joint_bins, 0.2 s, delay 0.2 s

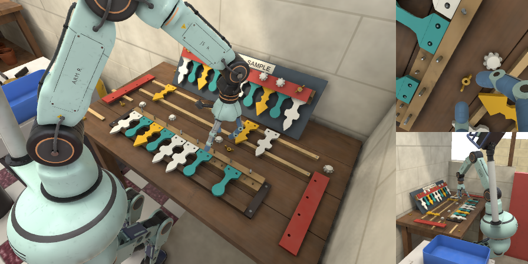R joints 34 21 105 4 50 -36, 352 -263 87, -9 1 -100, 100 -1 -9, 85, tips 0 -95 140, 24 14 146, -25 14 146. Torso joints 184. Base. Camera -144 -540 676, 55 43 -71, 60 -80 -2

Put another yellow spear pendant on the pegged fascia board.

122 150 87 126 146 134 153 128 128 128 128 128 128 128 128 128 128 128 128 128
